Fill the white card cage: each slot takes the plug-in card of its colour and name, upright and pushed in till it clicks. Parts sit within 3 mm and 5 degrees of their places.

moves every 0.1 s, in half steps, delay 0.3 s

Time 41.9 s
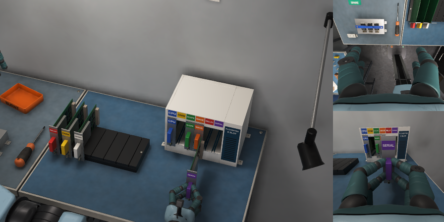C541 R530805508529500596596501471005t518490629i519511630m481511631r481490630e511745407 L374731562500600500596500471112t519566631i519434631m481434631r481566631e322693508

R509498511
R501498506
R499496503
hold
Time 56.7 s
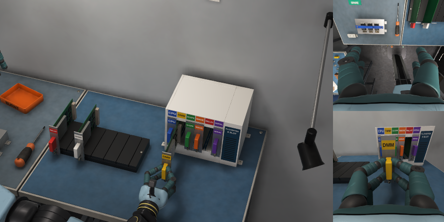C541 R508805528531498595595501469005t519490630i519511630m481512630r481490630e504771410 L374731562500600500596500471112t519566631i519434631m481434631r481566631e322693507

R528496597
R528496602
R527496595
R521496578
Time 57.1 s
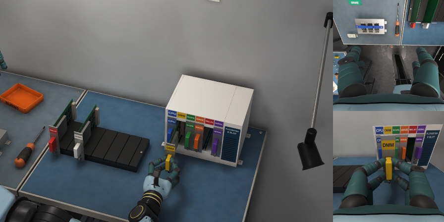C541 R512805540531498595595501469005t519490630i519511630m481512630r481490630e501779419 L374731562500600500596500471112t519566631i519434631m481434631r481566631e322693507

R516496556t500528482i500456462m500457464r500542464
R508498530500500500500t500510495i500481491m500482491r500517491
R500496509t500499500i500501500m500501500r500499500
R495498496t500497500i500503500m500503500r500497500
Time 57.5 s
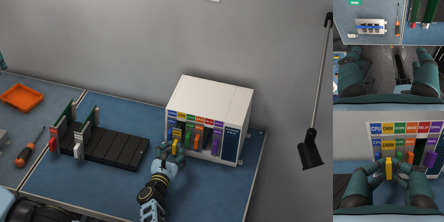C541 R517805556531498595595501469005t519490630i519511630m481512630r481490630e496784431 L374731562500600500596500471112t519566631i519434631m481434631r481566631e322693507

R495498487t500497500i500504500m500504500r500497500
R490498471499498498500
R487496457497498499500
R487496461497498499500t500499500i500502500r500497500
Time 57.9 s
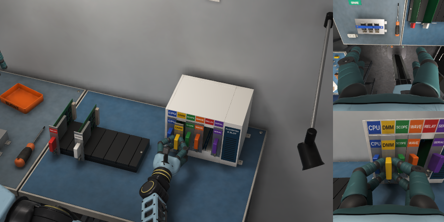C541 R517805558531499595595501469012t519487630i519514631m481515630r481487631e496784432 L374731562500600500596500471112t519566631i519434631m481434631r481566631e322693507

R491496475t500502501i500496500m500497501r500504500
Rm500497501r500504500
R499498498t500503501
R501498506t500504500i500496500m500496500r500504500
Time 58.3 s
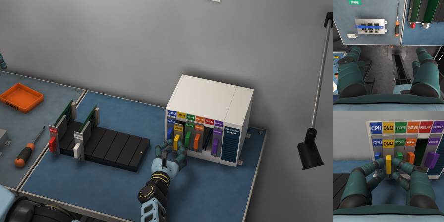C541 R515805553530500595595500470015t519485630i519516631m481517630r481485631e498783426 L374731562500600500596500471112t519566631i519434631m481434631r481566631e322693507

R502498512t500505500i500496500m500495500r500504500e501500518
R506498522t500505500i500496500m500495500
R509498532t500504500i500496500m500495500r500504500
R509498536t500505500i500496500m500495500r500504500
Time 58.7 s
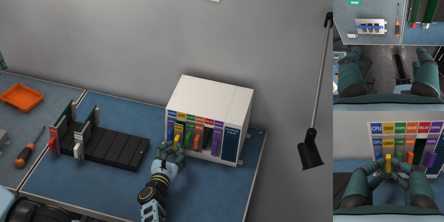C541 R516805553530500596596500470006t519489631i519512631m481513631r481490631e498783427 L374731562500600500596500471112t519566631i519434631m481434631r481566631e322693507

R510498538i500496500m500495500
R508498534t500508496i500488494m500488494r500511494
R507498528t500524485i500465475m500465475r500534475
R508498530t500535471i500453451m500453451r500546451
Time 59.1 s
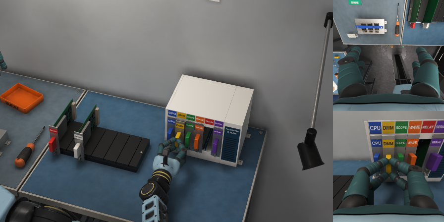C541 R517805558530500596596500470000t518494631i519508631m481508631r481494631e497784433 L374731562500600500596500471112t519566631i519434631m481434631r481566631e322693507

Rt500538466i500452443m500452443r500548443
hold
R509498527
hold
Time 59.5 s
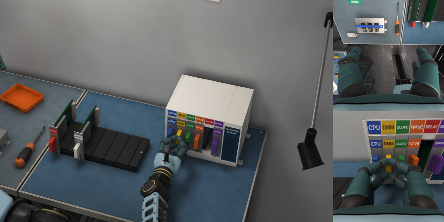C541 R518805559530500596596500470000t518494631i519506631m481506630r481494630e496784435 L374730560500600501596500470112t519566631i519434631m481434631r481566631e323693508

hold
R502498512t500535470i500454450m500454450r500546450
R499498498t500520486i500469476m500469476r500531476
R496498493t500498498i500497497m500497497r500502497
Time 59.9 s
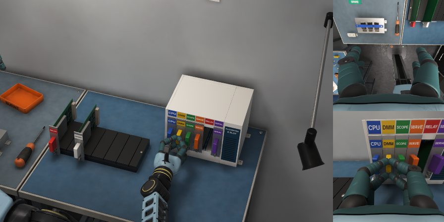C541 R518805559530500595595500470000t518494631i519506631m481506630r481494630e496784435 L374730560500600501596500471112t519566631i519434631m481434631r481566631e323693508

R491498489t500493501i500507501m500507501r500493501
R473500485t500486501i500514501m500514501r500486501
R451500482t500489501m500512501r500488501
R424502479i500508501m500507501
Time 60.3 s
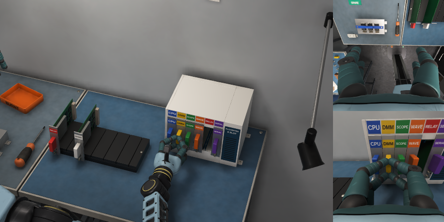C541 R517805559530500595595500470000t518492629i519507630m481507630r481493630e497784433 L374731563500600500596500471112t519566631i519434631m481434631r481566631e323693508

R400504478t500499500i500502500m500502500r500497500
R386506477
R377508478e478522494
R374508477e474526499
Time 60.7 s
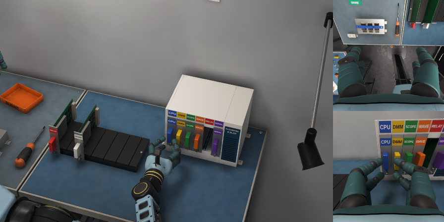C541 R506806556530500595595500470021t518482631i519519631m481518631r481482631e496786430 L374731562500600500596500471112t519566631i519434631m481434631r481566631e322693507

R373508475501500502500e468530500
R372508474
R373508475
R372508476
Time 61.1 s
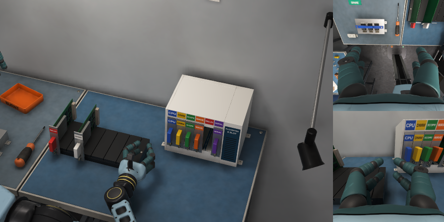C541 R485808552530500595595500470020t518482631i519519631m481518631r481482631e491790428 L374731562500600500596500471112t519566631i519434631m481434631r481566631e322693507

R372508476
R373508475501500502500
R373508475e437534515
R374508477501498502500
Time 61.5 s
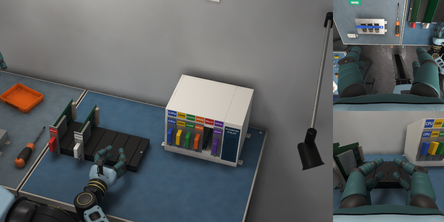C541 R463809548530500595595501470020t518482631i519519631m481518631r481482631e483797429 L374731562500600500596500471112t519566631i519434631m481434631r481566631e322693507

R373508483501498502500
R373508492
R373504503
R383502516
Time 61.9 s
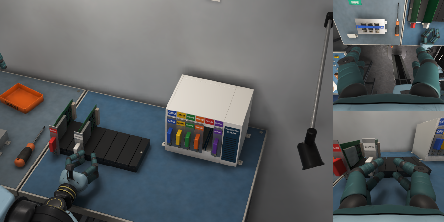C541 R442811544530500595595502470020t518482631i519519631m481518631r481482631e471803431 L374731562500600500596500471112t519566631i519434631m481434631r481566631e322693507

R398500526501500502500e423508551
R422498528
R446498526
R467498519
